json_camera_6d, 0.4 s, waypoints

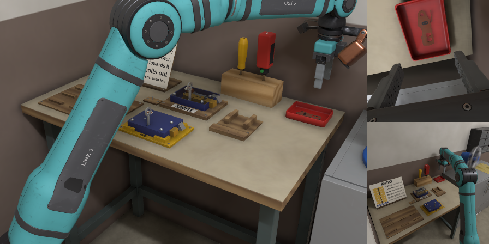R 398 -123 1194, 0 88 48, 54 -40 74, 70. Camera 582, 0 -88 -47
{"arm": {"position": [0.398, -0.123, 1.194], "rotation": [-0.839, -0.259, 0.479, 0.544, -0.399, 0.738], "gripper": 0.070}}

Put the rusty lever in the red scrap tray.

{"arm": {"position": [0.398, -0.125, 1.193], "rotation": [-0.839, -0.259, 0.479, 0.544, -0.399, 0.738], "gripper": 0.070}}
